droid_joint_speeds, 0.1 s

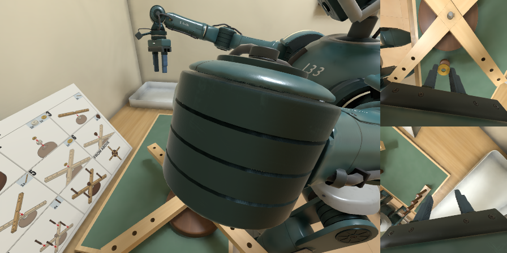R joints 96 37 -74 56 -85 105 -30, 581 -288 230, 0 21 -98, 78 -61 -13, 54. L joints 113 33 -112 123 -77 72 -15, 351 97 111, 0 -1 -100, 99 -15 0, 28. Torso joints 377. Base. Camera 314 478 474, 15 -81 -57, -99 -16 -2

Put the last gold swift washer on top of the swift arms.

[0.00, 0.00, 0.00, 0.00, 0.00, 0.00, 0.00, 0.51, 0.21, 0.78, -0.11, 0.20, 0.03, 0.24, -0.56, 0.99, 0.002, 0.000, 0.000, 0.00]
